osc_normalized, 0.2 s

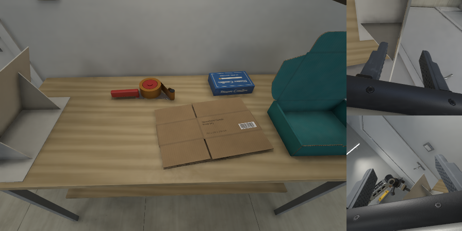R 426 -138 574, 59 78 18, 74 -45 -50, 90. L 525 546 298, 26 45 -85, -2 89 46, 50. Base. Head 0 49. Camera 119 0 575, 66 0 -75, 0 -100 0

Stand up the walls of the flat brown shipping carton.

[0.282, -0.035, -0.061, 0.458, 0.356, -0.203, -0.64, 0.000, 0.000, 0.000, 0.000, 0.000, 0.000, 0.09, 0.000, 0.000, 0.000, 0.000, 0.000]
